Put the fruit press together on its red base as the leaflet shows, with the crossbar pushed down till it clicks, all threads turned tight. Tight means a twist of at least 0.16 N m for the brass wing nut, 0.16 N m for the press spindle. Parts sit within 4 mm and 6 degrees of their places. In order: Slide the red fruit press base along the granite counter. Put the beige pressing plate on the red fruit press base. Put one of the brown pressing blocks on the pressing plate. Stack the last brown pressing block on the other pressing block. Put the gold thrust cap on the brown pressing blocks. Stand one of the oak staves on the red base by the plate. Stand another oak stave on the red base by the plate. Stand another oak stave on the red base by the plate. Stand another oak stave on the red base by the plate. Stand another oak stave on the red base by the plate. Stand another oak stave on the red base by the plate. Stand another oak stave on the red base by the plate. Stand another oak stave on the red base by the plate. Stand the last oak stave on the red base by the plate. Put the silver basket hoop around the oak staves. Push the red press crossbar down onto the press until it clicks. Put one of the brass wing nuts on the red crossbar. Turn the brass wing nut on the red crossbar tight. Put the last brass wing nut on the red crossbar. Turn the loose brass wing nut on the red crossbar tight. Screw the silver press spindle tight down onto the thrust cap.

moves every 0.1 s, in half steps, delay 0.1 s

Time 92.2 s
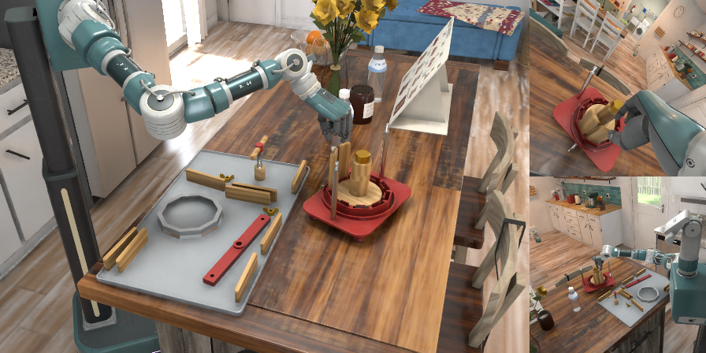C534 R542676551507600500592494461011t515528625i515565625m506544574r490541566l479539560e440644528

Re503550535
Re504550541
R497496500e505550546
Re507548550
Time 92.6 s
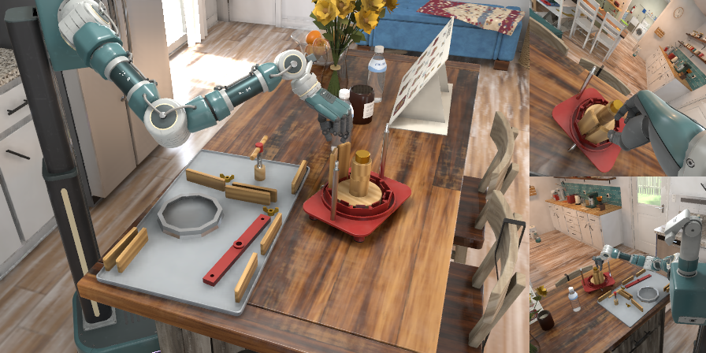C534 R542676551507600500592494461011t515528625i515565625m506544574r490541566l479539560e440655537

R497498500498502499500e507544553
Re508536549
hold
hold
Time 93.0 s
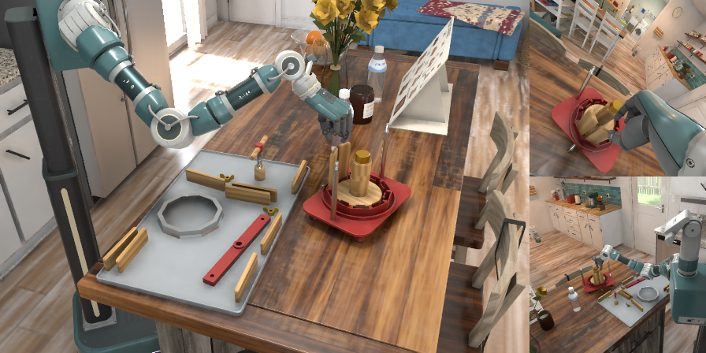C534 R542676551507600500592494461011t515528625i515565625m506544574r490541566l479539560e441663546

hold
hold
hold
R478494496502500501500
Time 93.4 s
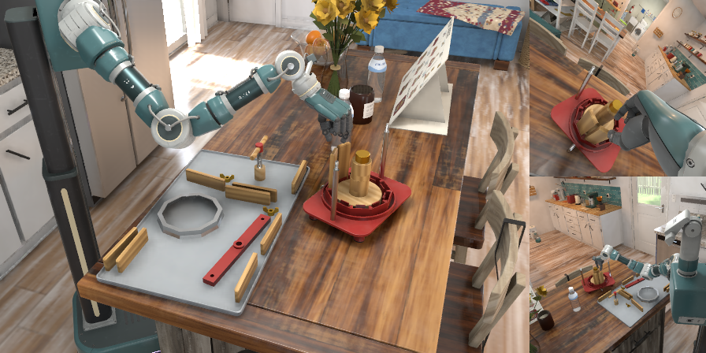C534 R542676551507600500592494461011t515528625i515565625m506544574r490541566l479539560e441663546

R454492488
R427498477504498501500
R405506470508496503500e429528458
R390514466509496504500
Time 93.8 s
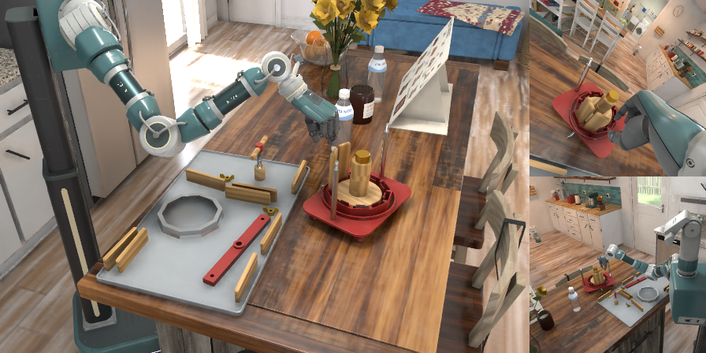C534 R528676546506600503592496461011t515528625i515565625m506544574r490541566l479539560e430667538

R384520464509498504500
R382522463508498506500
R384524464508496506500
R384526464508496506500
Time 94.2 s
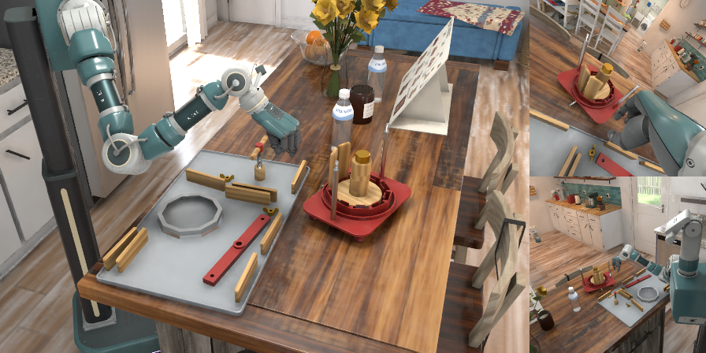C534 R500681537503599510593501464011t515528625i515565625m506544574r490541566l479539560e408674531

R384528464508498506500
R382528463508498506500
R383528462509498504500
R383530462509498504500
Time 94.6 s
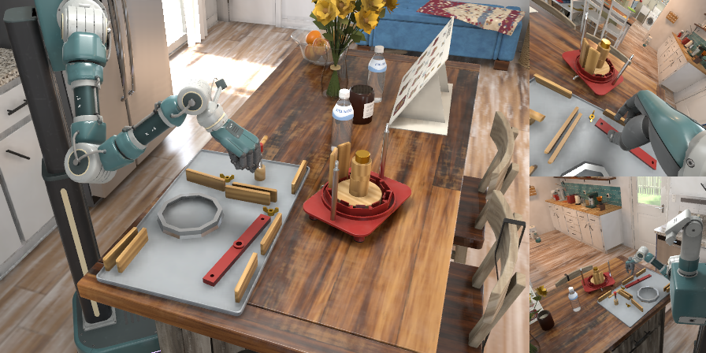C534 R478686530500599516593506465011t515528625i515565625m506544574r490541566l479539560e385680533

R385532463508498506500
R385534463508498506500
R385534463508496506500
R387534464506496505500
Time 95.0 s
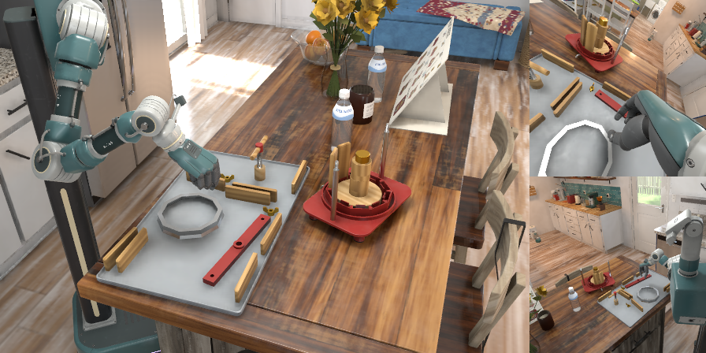C534 R453693522496597522594511467011t515528625i515565625m506544574r490541566l479539560e363681540

R389534464506498505500
R389538464508498506500
R392540463508498506500e435486536
R400538466506498505500e447486533
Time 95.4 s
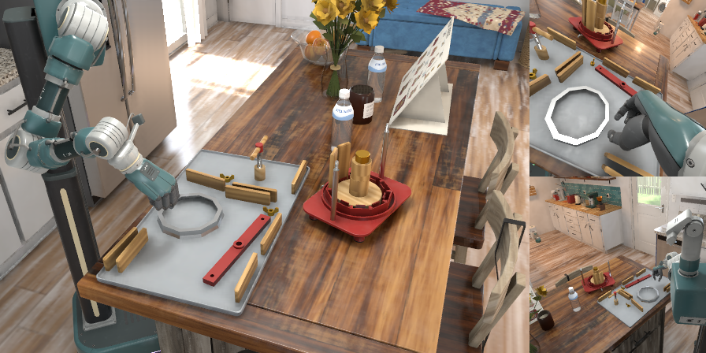C534 R428701514493596527594515470011t515528625i515565625m506544574r490541566l479539560e345678549

R413536472506498505500e458486526
R441532482
R466526489
R485514496500500503500
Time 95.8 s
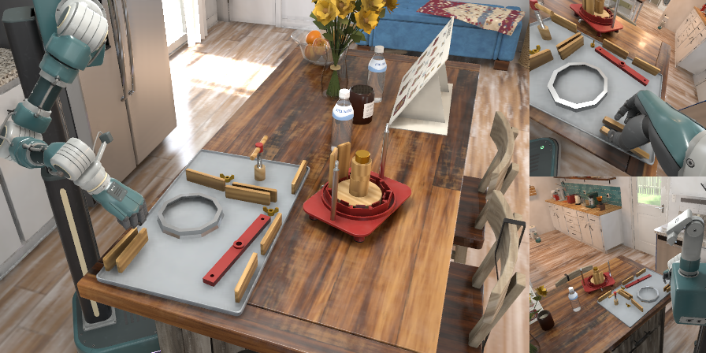C534 R414707509491595530594518471011t515528625i515565625m506544574r490541566l479539560e338676554

hold
hold
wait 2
R503500502
R506500505
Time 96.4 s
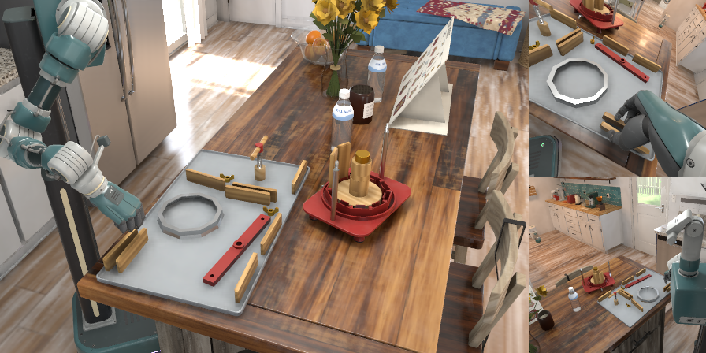C534 R414708509490595531594519471011t515528625i515565625m506544574r490541566l479539560e338676554

hold
R503500502
hold
hold
R502504504
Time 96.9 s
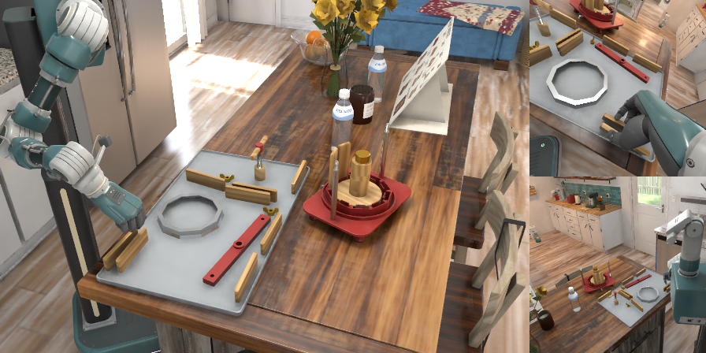C534 R414708509490595531594519471011t515528625i515565625m506544574r490541566l479539560e338676554

R505518504
R505526504502500501500
R503518502
R503508502
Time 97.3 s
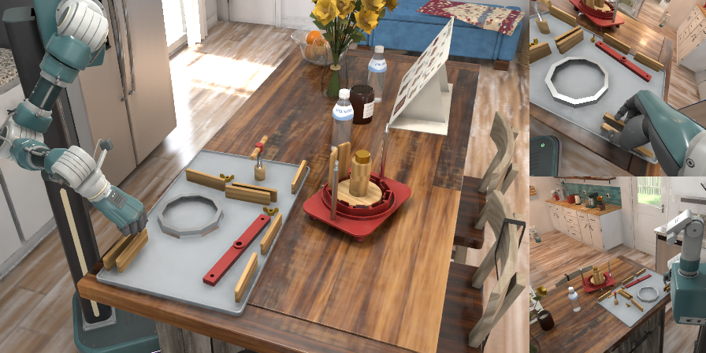C534 R415712509490594531594520471011t515528625i515565625m506544574r490541566l479539560e339677554

hold
R500504503i500501500
hold
R501502506
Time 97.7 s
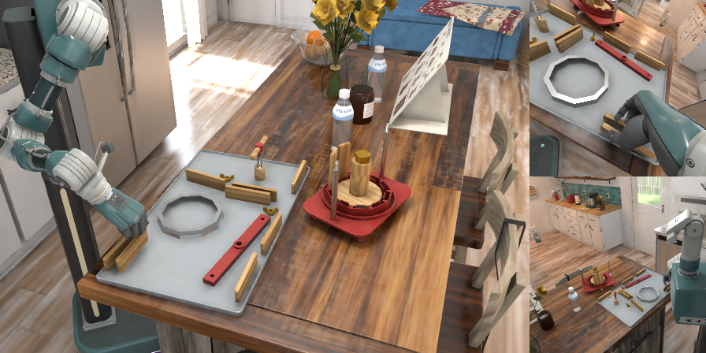C534 R415712509490595531594519471010t515528625i515564625m506544574r490541566l479539560e339677554

R503502510
R505502514i500502501
R507502520
R509502524i499503501
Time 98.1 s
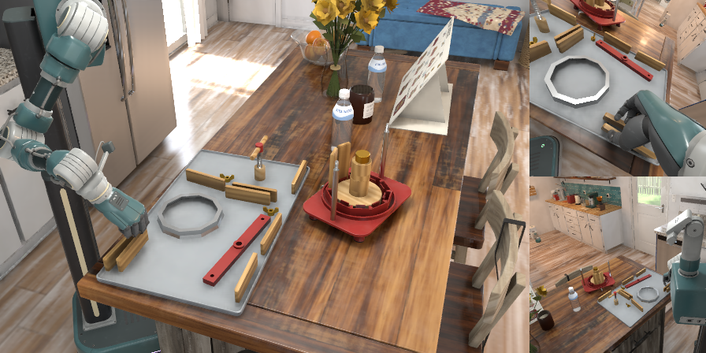C534 R415712510490595531594519471010t515528625i516564625m506544575r490541566l479539560e339678556

R511502526
R509502527i499504501
R508502526
R507502523i499504501
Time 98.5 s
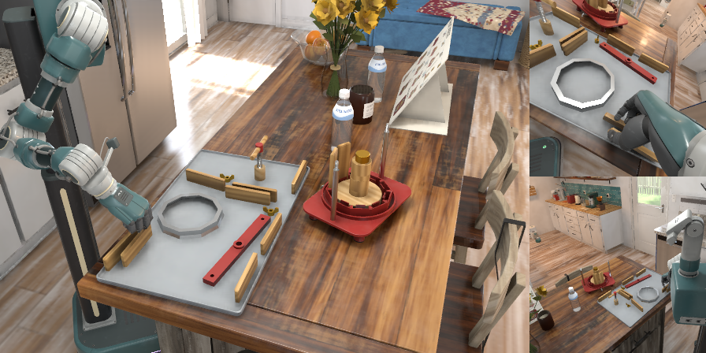C534 R417712515490595531594519471011t515528625i515564625m506544575r490541566l479539560e339679558

R507504518
R505504514
hold
Ri500504501
